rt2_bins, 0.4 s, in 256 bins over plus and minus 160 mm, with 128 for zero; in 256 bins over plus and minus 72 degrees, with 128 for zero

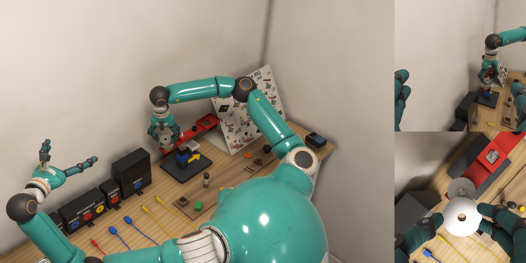R 534 -79 249, 11 -17 -98, -71 -70 4, 42, tips 0 -30 145, 12 30 147, -12 29 146. L 466 343 472, 50 -87 -7, -87 -49 -11, 126, tips 0 75 145, 12 -74 147, -12 -74 147. Base. Camera -445 738 1297, 55 -56 -62, -70 -71 2

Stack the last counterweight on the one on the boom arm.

0 132 124 127 128 128 128 200 128 128 128 128 128 128 128 128 128 128 128 128 128 128 128 0 128 128 128 128 128 128 128 128 128 128 128 128
